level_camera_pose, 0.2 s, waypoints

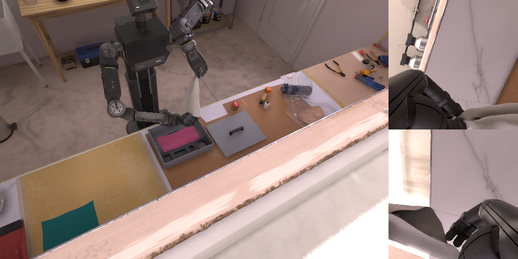R 70 991 770, 75 -62 24, 30 0 -95, 25, tips 13 20 105, 18 58 106, 3 58 105, -10 58 102, -23 61 92. L 74 705 771, 43 90 6, -29 7 95, 0, tips 12 -32 105, 19 -43 106, 3 -41 106, -11 -38 102, -23 -40 92. Base. Camera 1248, 6 83 56, 100 -7 0
R517748443575438524530500405025t500500500i500500500m500500500r500500500l500500500 L518676443543590506471507595000t500500500i500500500m500500500r500500500l500500500 B500500500

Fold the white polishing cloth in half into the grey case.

R518747443575438524530500405026t500500499i500501499 Lt502486495i498508497m501504498
